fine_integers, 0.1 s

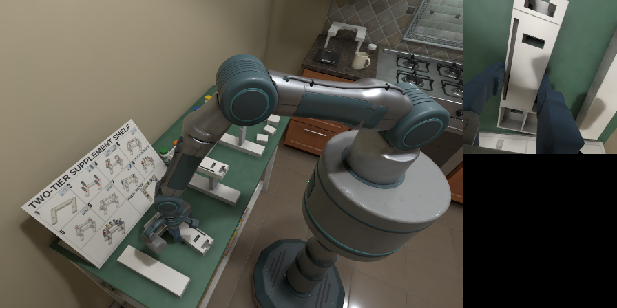R 515 341 17, 0 0 -100, 13 99 0, 57. Base. Camera 205 615 844, 29 -63 -72, -89 -45 4
51535,34126,1745,-2009,-31344,-3,5749,0,0,0

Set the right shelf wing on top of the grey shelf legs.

51513,34128,1687,-2014,-31342,5,4750,4,-4,1
